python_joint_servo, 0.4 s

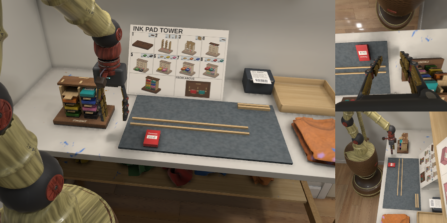R joints -8 -14 26 118 0 49 -12, 406 57 112, 0 1 -100, -34 94 0, 58. Torso joints 68. Base. Camera -203 -417 662, 74 34 -58, 43 -90 3
arm.servo_j([-0.145, -0.238, 0.449, 2.064, 0.008, 0.862, -0.203])
arm.gripper.move(0.058)
torso.move(0.068)
base.move(0.000, 0.000, 0.000)

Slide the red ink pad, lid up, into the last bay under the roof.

arm.servo_j([0.096, -0.210, 0.485, 2.069, -0.006, 0.791, -0.434])
